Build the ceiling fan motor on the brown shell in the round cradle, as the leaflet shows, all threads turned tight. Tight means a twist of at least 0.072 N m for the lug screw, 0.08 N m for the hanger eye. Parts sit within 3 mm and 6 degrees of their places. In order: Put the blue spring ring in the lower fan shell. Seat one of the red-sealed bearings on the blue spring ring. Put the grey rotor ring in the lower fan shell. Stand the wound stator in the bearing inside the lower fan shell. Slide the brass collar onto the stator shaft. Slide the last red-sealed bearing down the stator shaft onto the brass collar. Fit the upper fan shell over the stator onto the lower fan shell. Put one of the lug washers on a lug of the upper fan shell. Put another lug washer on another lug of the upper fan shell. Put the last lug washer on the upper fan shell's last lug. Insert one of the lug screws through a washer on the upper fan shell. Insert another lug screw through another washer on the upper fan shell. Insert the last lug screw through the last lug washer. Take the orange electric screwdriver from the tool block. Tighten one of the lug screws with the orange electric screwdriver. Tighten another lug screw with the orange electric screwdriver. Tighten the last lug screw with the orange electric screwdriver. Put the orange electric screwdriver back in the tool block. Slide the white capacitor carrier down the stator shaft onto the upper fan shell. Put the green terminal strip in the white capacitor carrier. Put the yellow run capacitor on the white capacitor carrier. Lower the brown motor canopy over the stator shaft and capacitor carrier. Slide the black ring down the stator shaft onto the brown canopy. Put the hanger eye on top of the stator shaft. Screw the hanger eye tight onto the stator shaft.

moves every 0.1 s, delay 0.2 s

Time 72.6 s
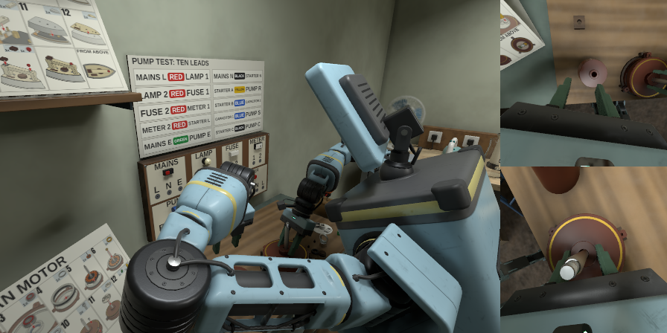C519 R529642446463590476445500584045e600570513 L483611405486597522584500555045e474564319

R502500500
R501500501
hold
R500500501
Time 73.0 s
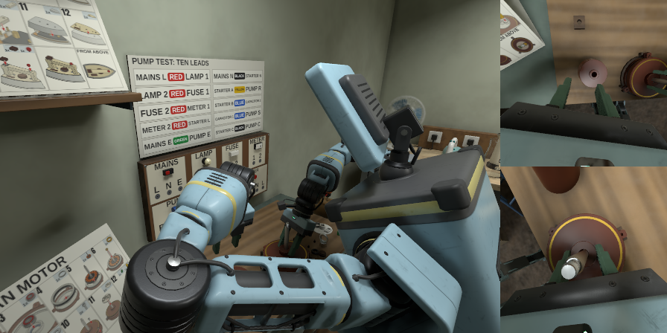C519 R529642446463590476445500584045e600570513 L483611405486597522584500555045e474564319

hold
R499500500
hold
R500501499
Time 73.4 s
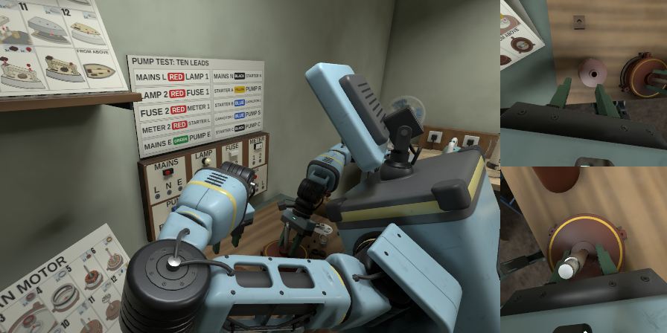C519 R530643446463590476445500584045e600570513 L483611405486597522584500555045e474564319

R501502499
R501503500
R500502500
R500501500
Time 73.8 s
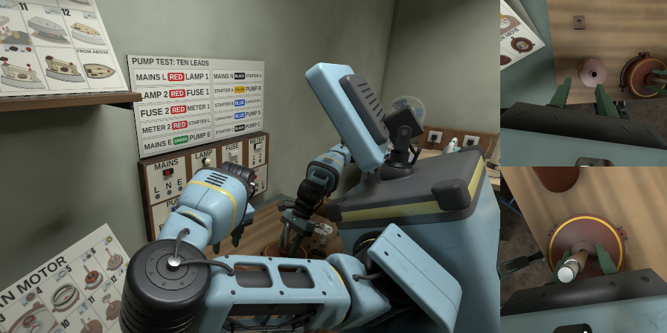C519 R529644446463590476445500584045e600571513 L483611405486597522584500555045e474564319

hold
hold
R499500500
hold
R499500500
